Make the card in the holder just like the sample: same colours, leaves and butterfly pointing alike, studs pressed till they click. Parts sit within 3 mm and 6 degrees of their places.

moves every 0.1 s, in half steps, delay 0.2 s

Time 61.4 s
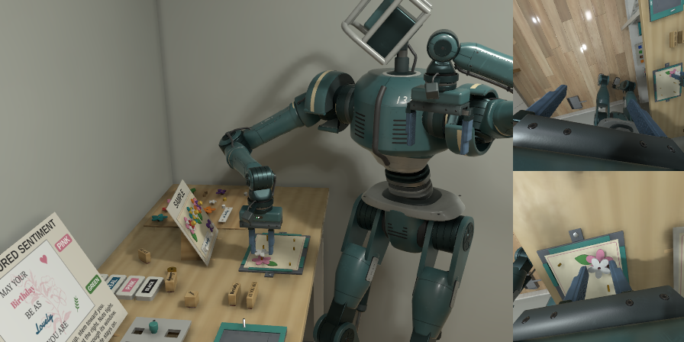C519 R499686622500600500402500517038e480631695 L594597559500600500423500564110e661571543

hold
R501506502
R501512502
R499516502
R500514500
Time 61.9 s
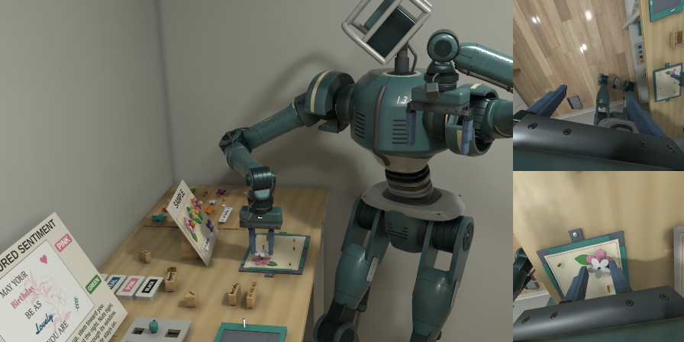C519 R499687622500600500402500518038e480631695 L594597559500600500423500564110e661571543

R500514500
R500514500
R500512500
R500508500500500500510
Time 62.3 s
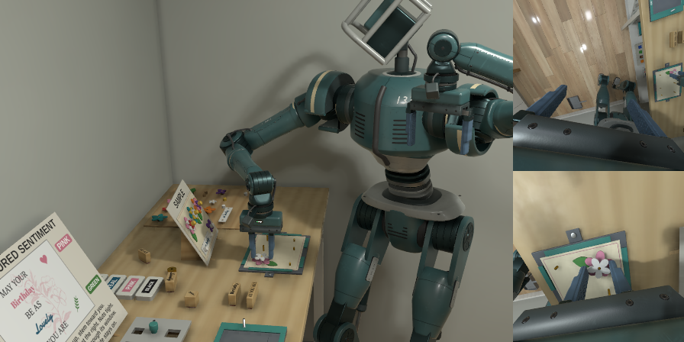C519 R499690622500600500402500518038e480632695 L594597559500600500423500564110e661571543

R500502500500500500507
R500500500
hold
hold
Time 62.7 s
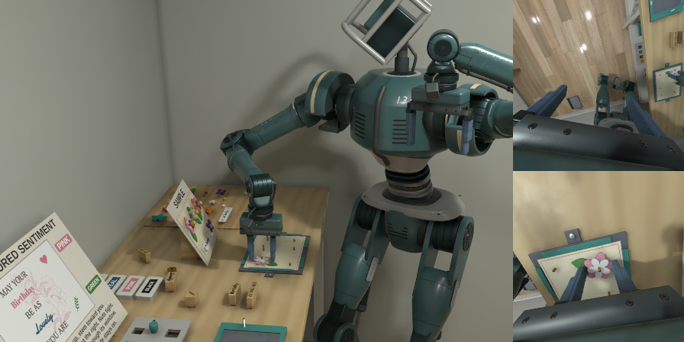C519 R499691622500600500402500518045e481633695 L594597559500600500423500564110e661571543

hold
R500484500
R499466504500498500492
R491456526500486500500
R482456551500474500500
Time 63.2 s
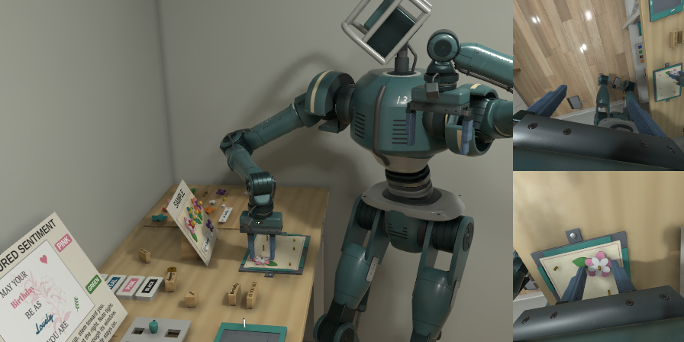C519 R499690622500600500402500518045e480632695 L594597559500600500423500564110e661571543

R471470577499468498500
R465486594499466498500
R463496602501466498500
R463498602502466499500
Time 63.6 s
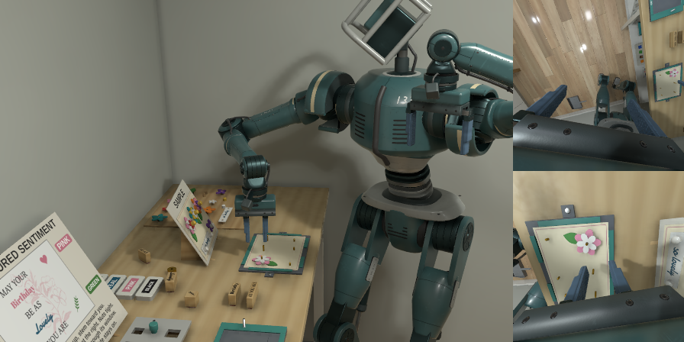C519 R494682635500600500400500498037e479624706 L594597559500600500423500564110e661571543

R462498603500466500500
R461498601500464500500
R455498601500464500500
R452500598500466500500
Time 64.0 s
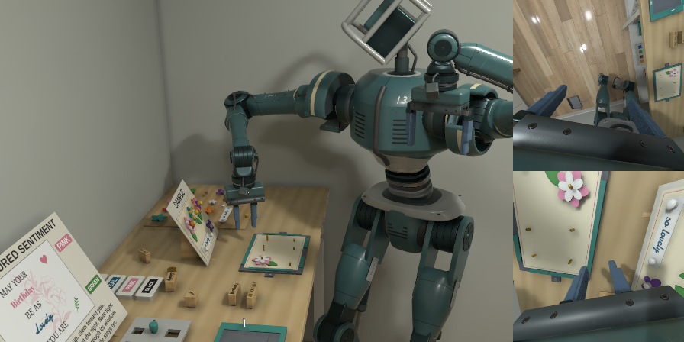C519 R486681656500600500404500473037e483607727 L594597559500600500423500564110e661571543

R445500595500466500500
R439498591500464500500
R432498587500464500500
R428498580502466499500e522474517
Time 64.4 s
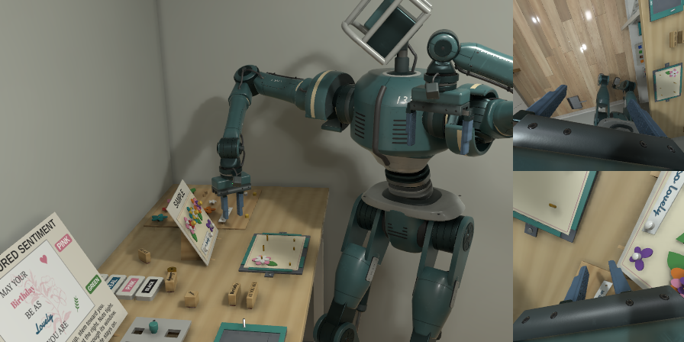C519 R475681677500600500414500449037e491589739 L594597559500600500423500564110e661571543

R422498575502466499500
R416498569500464500500
R413500565500464500500
R411500559502464499500
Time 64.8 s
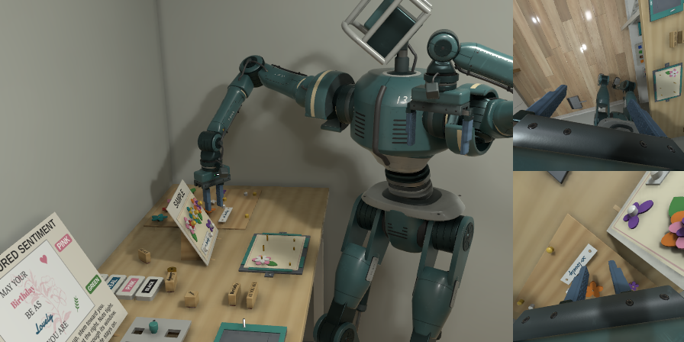C519 R459681693500600500429500429037e496582742 L594597559500600500423500564110e661571543

R408498556502464501500
R408498554501464502500
R408500554500462500500
R411504553502462499500
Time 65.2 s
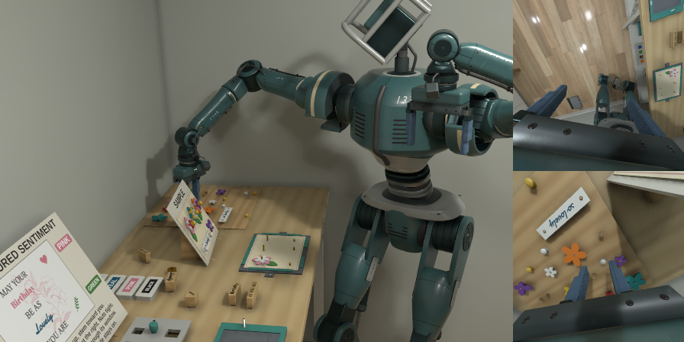C519 R439681706500600500450500413037e494585741 L594597559500600500423500564110e661571543

R422512546502464501500
R436520538501466502500
R461528524501474502500
R481532512502484501500
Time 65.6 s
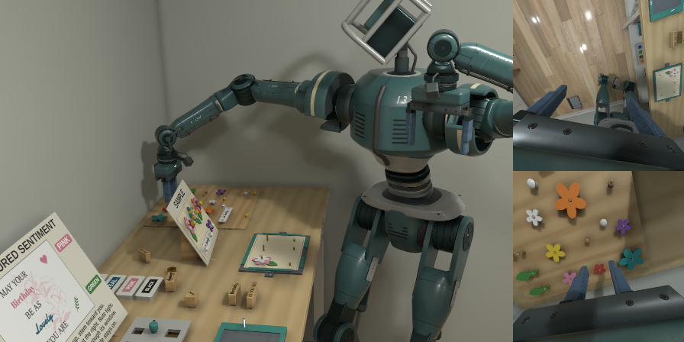C519 R421683716501600500475500403037e488595736 L594597559500600500423500564110e661571543

R493522504502492501500
hold
hold
hold
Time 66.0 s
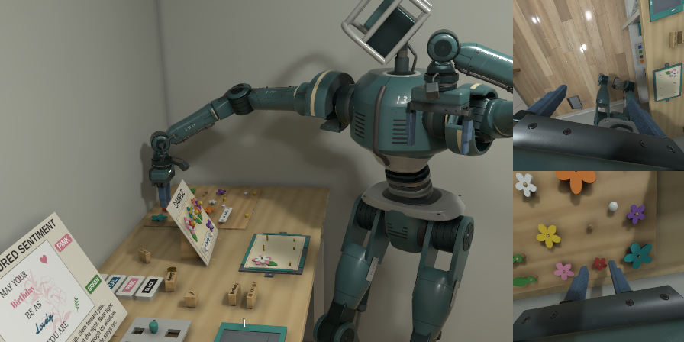C519 R418688718500600500485500401037e485602731 L594597559500600500423500564110e661571543

R499512498
R499524496500502500500
R499524496
R498514501
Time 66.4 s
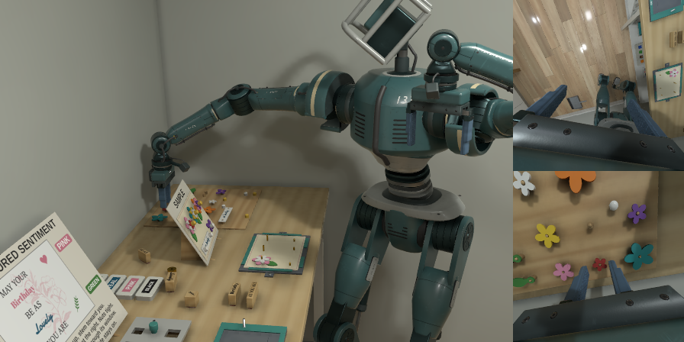C519 R417689718500600500485500401037e485602731 L594597559500600500423500564110e661571543

hold
R500502500
R500502500500500500485
hold
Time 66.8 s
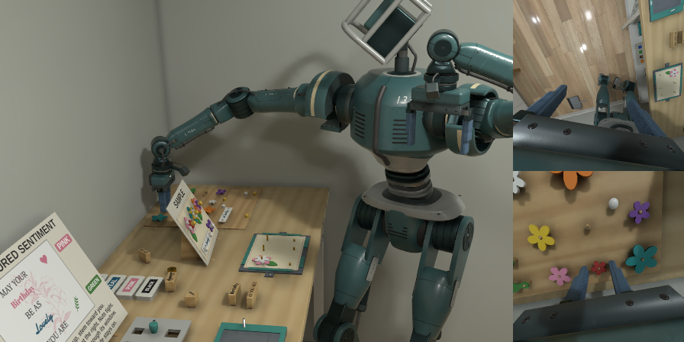C519 R417693718500600500484500401037e484605730 L594597559500600500423500564110e661571543

hold
hold
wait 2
R500484500
R504466499500502500500
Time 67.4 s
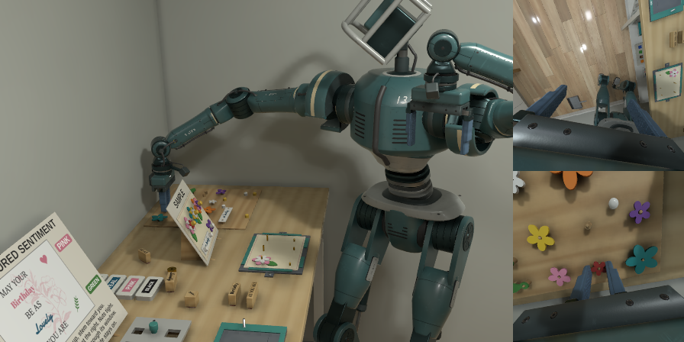C519 R417693718500600500484500401026e484605730 L594597559500600500423500564110e661571543

R519452488500514500500
R541448476500526500500
R566464462498532501500
R585482450498534499500
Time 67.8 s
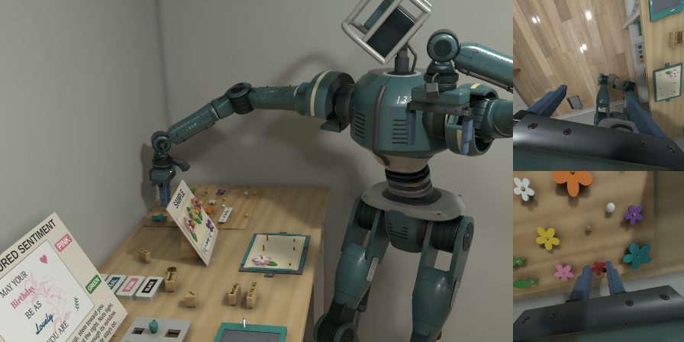C519 R419687717500600500480500402026e486600733 L594597559500600500423500564110e661571543

R594496445499534498500
R594500443499534498500e525462520
R594502443498534499500e522472517
R594502443498536499500
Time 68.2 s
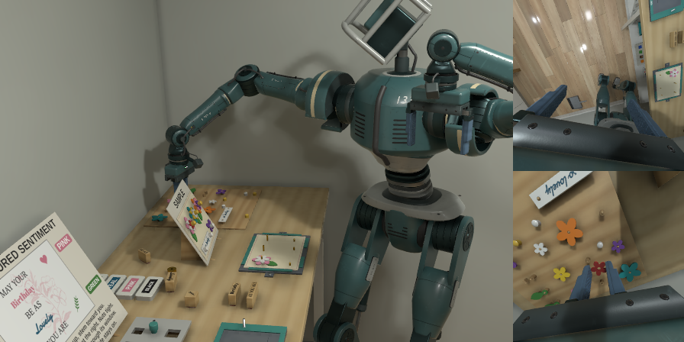C519 R435681707500600501457500410026e492587739 L594597559500600500423500564110e661571543

R589502441500534500500
R587502435500534500500
R582502430499536498500
R578502425498536499500
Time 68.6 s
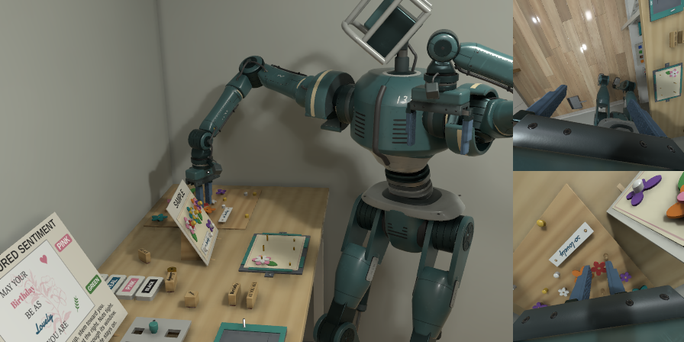C519 R455681695500600500436500423026e496582742 L594597559500600500423500564110e661571543

R572502418498534501500
R566502414500534500500
R559502410499530498500
R553502405499522498500
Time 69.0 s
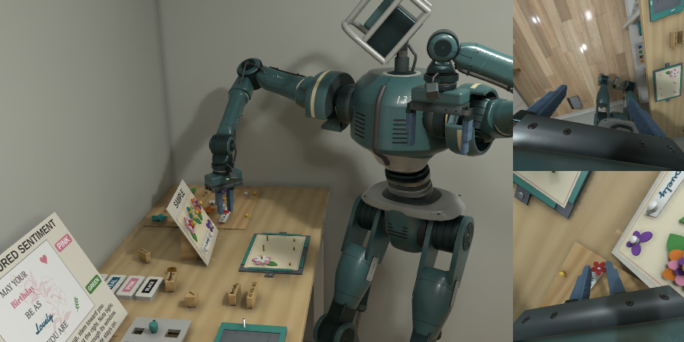C519 R472681680499600500419499442026e493585740 L594597559500600500423500564110e661571543

R548502400500514500500
R542502400
R539502399500500500500
R538502397e469582409
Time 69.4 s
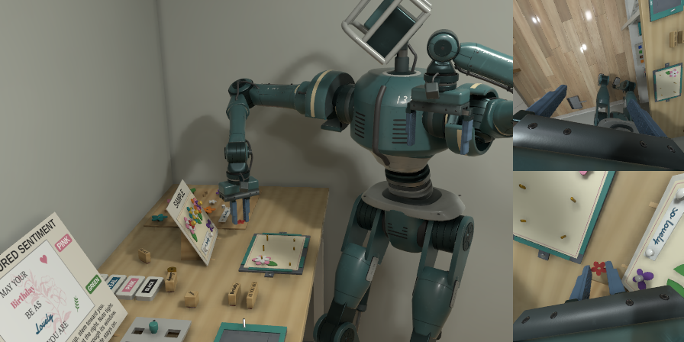C519 R484681660500600500410500456026e486601732 L594597559500600500423500564110e661571543

R537502398
R536504402
R533508415
R527512429
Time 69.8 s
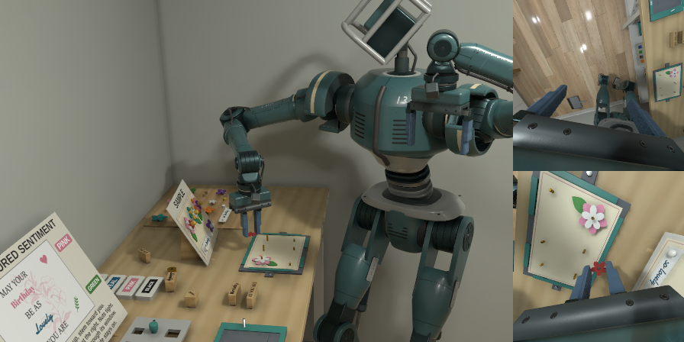C519 R492681639500600500410500457026e479619713 L594597559500600500423500564110e661571543

R517520451
R509524474
R503518491
R501506498
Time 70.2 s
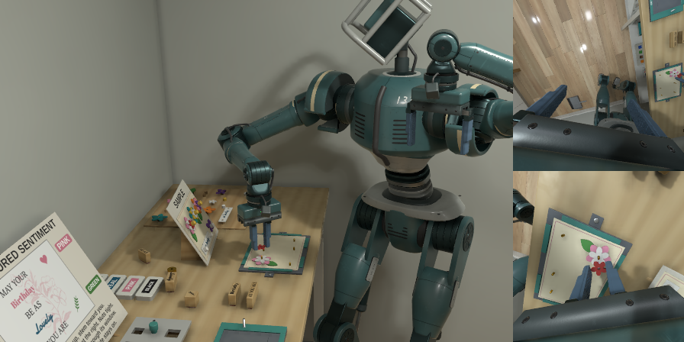C519 R498684623500600500410500457026e479629697 L594597559500600500423500564110e661571543

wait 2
R500500500
hold
R500506500
R498512501
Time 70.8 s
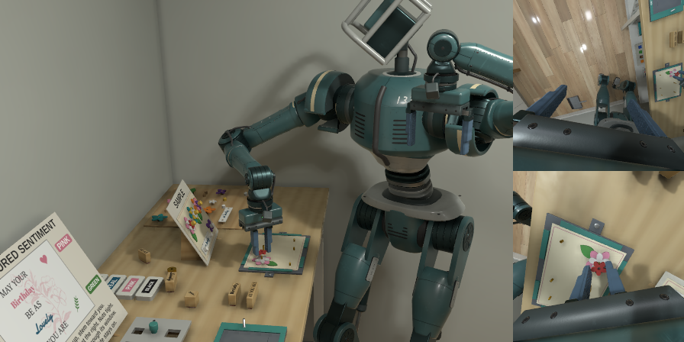C519 R499686622500600500410500457026e479630696 L594597559500600500423500564110e661571543

R501518502
R501520502
R500516500
R500508500500500500510
